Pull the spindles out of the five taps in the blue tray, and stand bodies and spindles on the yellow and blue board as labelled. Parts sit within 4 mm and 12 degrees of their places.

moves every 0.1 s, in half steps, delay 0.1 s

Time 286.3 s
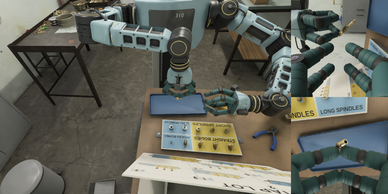C547 R526613356509600497405510530001t519492609i519509610m481506607r481494608e449555384 L550612345401500511500600500016t519516631i519484631m481485631r481515631e639592404

R530492483527640455500 L488504501
R530492483537634444500 L490504502
R527494484544626434500
R522496486544606434500
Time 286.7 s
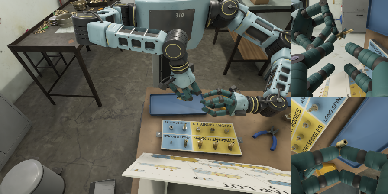C547 R532612353528596495456517588001t519492609i519509609m481506607r481494608e446556385 L549612344401500511500600500016t519516631i519484631m481485631r481515631e638593404

R515496492537580440500 L497500503
R507496494526550459500
hold
hold
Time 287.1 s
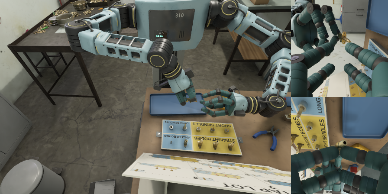C547 R536611351554584493507503600001t519492609i519509609m481506607r481494608e437563387 L548613344401500511500600500016t519516631i519484631m481485631r481515631e638593404

hold
R499498502499500497500
hold
hold
